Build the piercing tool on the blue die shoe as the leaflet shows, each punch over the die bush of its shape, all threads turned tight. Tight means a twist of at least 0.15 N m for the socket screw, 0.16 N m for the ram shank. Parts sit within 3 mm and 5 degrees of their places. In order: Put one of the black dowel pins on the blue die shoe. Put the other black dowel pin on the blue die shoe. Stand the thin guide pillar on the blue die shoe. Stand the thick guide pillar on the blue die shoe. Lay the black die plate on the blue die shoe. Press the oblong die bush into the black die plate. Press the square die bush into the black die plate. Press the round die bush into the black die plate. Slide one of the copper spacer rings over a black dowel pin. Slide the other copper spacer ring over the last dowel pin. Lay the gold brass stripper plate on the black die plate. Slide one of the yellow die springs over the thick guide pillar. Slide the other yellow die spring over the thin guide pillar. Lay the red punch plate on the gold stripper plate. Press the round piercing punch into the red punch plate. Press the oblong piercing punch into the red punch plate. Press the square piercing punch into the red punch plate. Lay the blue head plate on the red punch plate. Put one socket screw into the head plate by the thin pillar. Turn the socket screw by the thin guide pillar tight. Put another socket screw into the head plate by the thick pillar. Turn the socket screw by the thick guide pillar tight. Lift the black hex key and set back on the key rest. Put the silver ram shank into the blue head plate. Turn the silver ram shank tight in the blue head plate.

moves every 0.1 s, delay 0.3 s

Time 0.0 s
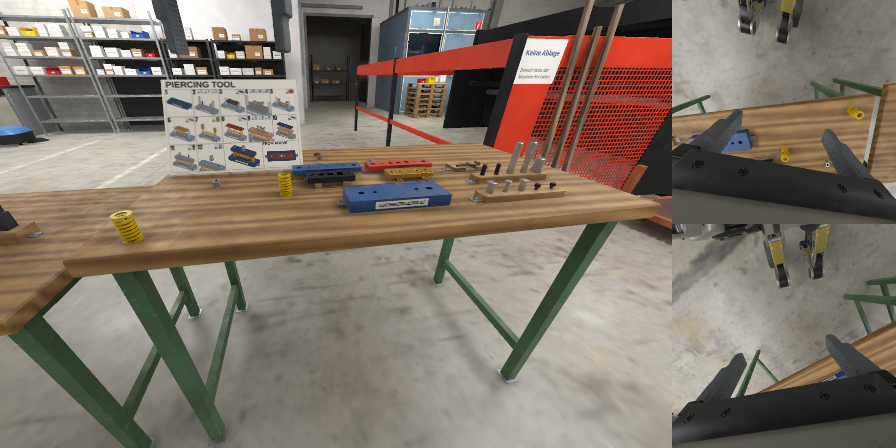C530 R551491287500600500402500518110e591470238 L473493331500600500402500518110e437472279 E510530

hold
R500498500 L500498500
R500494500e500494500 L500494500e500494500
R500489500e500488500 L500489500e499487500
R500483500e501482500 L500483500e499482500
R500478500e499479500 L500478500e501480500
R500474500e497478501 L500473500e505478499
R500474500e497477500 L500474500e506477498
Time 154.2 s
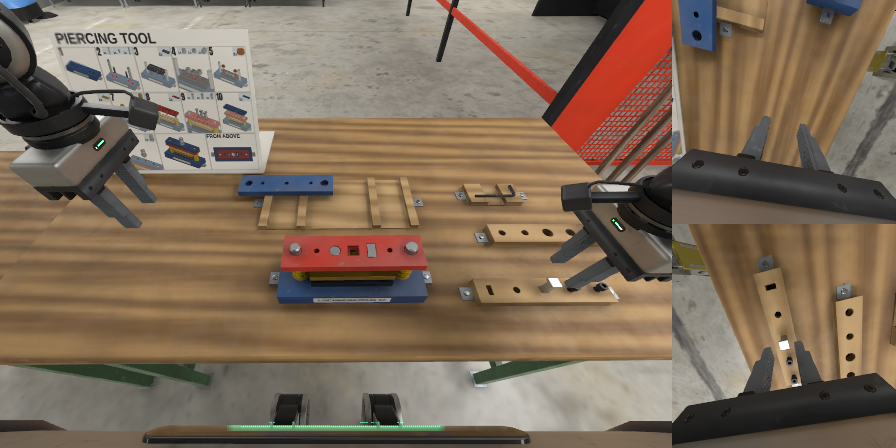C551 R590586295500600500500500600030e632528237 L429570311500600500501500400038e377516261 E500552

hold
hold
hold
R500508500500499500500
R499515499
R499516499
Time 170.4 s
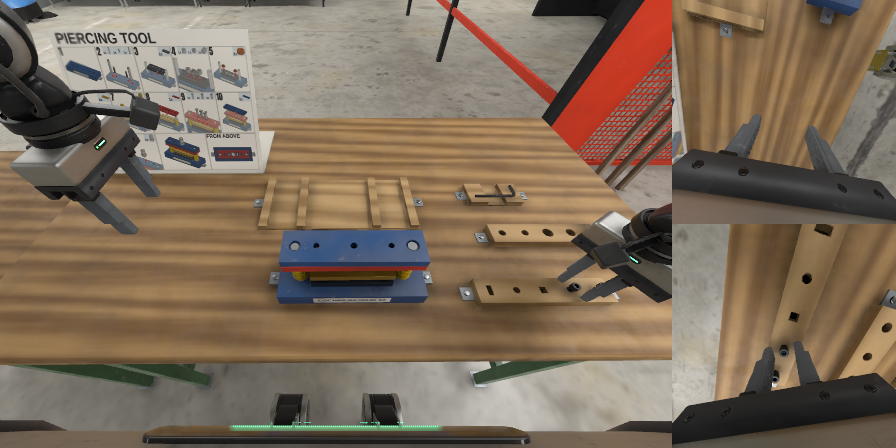C551 R602598295500600499450501586028e632532230 L429570311500600500500500400062e378516261 E500552

R500500500500500500500
hold
R500498500
R500489500
R497480501500499500500
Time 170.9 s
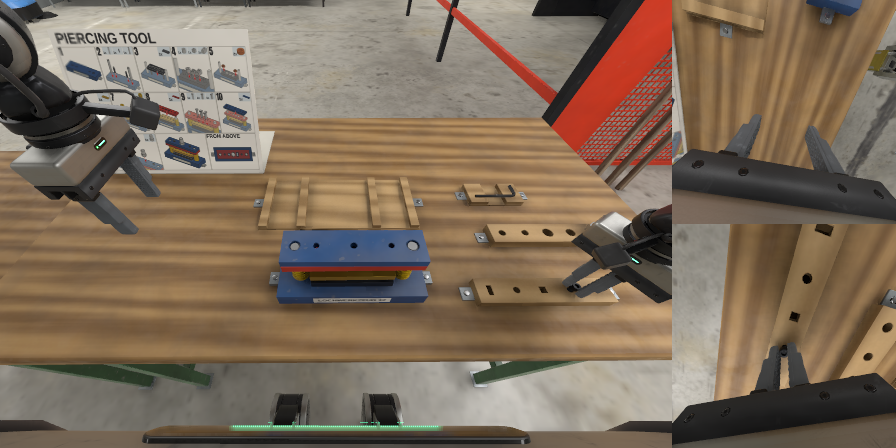C551 R602598295500600500449500586012e632532230 L429570311500600500500500400062e378516261 E500552

R485473501500495500500
R470470502500490500500
R459472502500485500500
R453477503500483500500
R450481503500483500500
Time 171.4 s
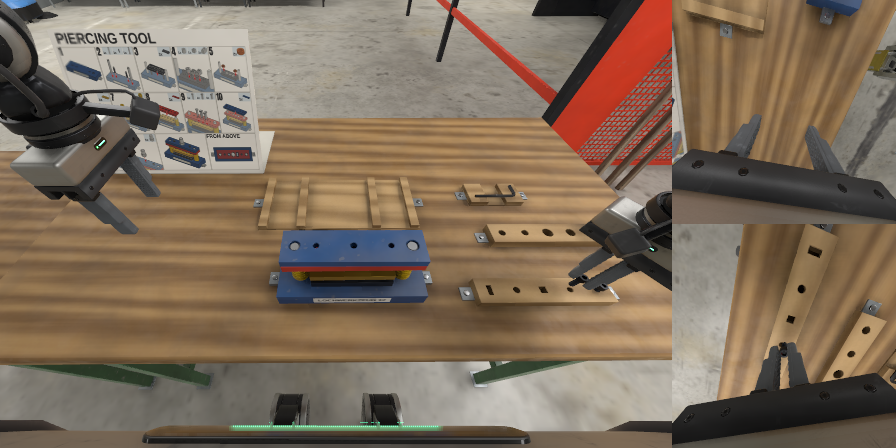C551 R600591295500600500447500585012e632531231 L429570311500600500500500400062e378516261 E500552

R448482503500482501500
R448484503500482501500e487473549
R448485503500482501500e479470552
R448486503500482500500e474470552
R447487504500482501500
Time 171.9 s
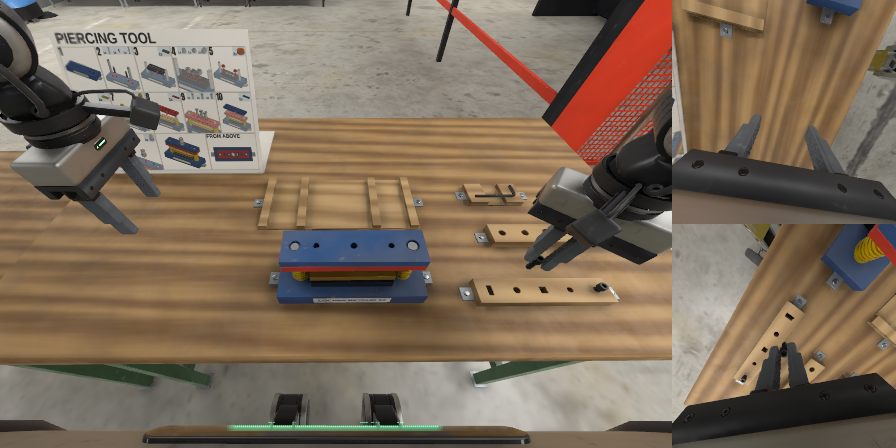C551 R572578296500600500422500562012e630522250 L429570311500600500500500400062e378516261 E500552

R446487504499482501500
R446488503499481501500
R446489504500481501500e455480540
R446489504500482501500
R446490504500482501500
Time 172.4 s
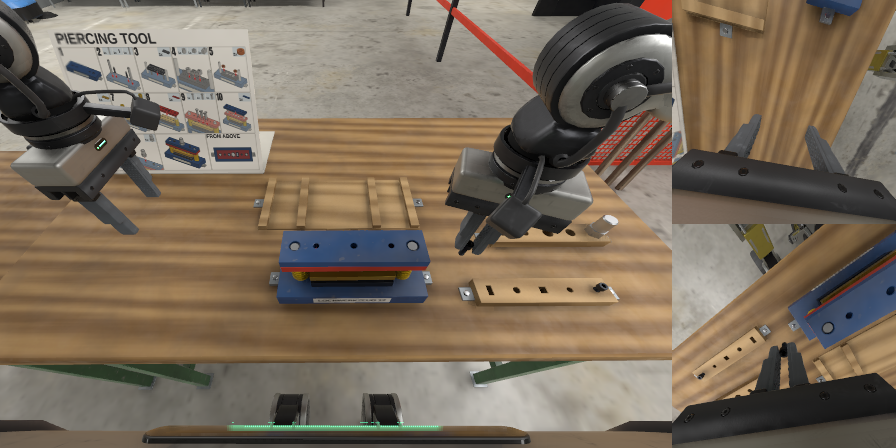C551 R544570298501600499406501533012e615508278 L429570311500600500500500400062e378516261 E500552

R447491503500481501500
R447492504500481501500e450492522
R448493504501482501500
R454496503501484501500
R462499502500487501500
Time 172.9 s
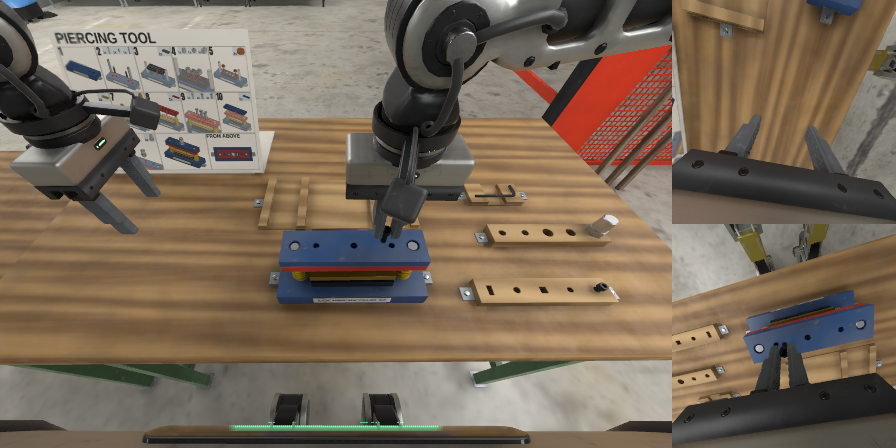C551 R515565299500600499400500498012e589500296 L429570311500600500500500400062e378516261 E500552

R474503502500491500500
R484505501500495500500
R493505501500498501500
R499504501
hold
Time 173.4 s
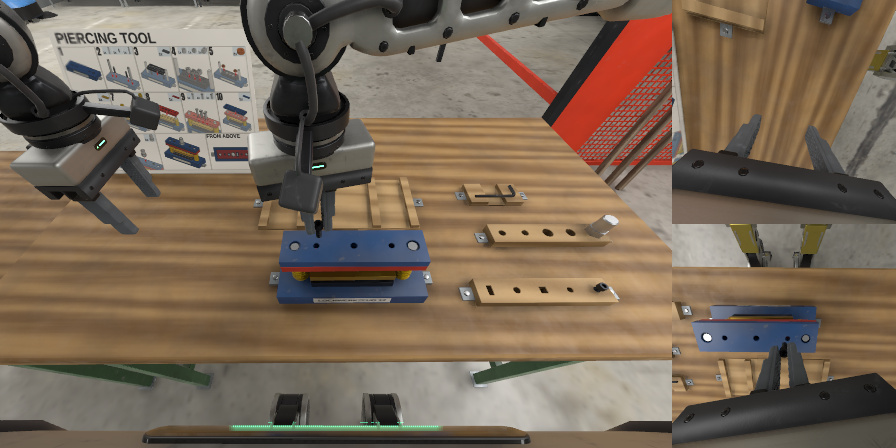C551 R495564300501600499403500475012e567499303 L429570311500600500500500400062e378516261 E500552

hold
R500500500
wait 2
R500507500500500499500
R500514501
R500514501
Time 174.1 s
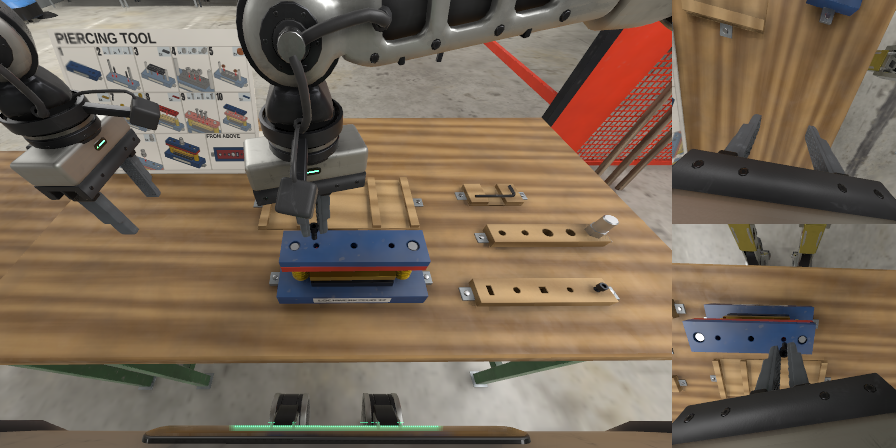C551 R494566301500600499404499474012e566501304 L429570311500600500500500400062e378516261 E500552

R500510501
R500509500
R500509500
R500509500
R500508500
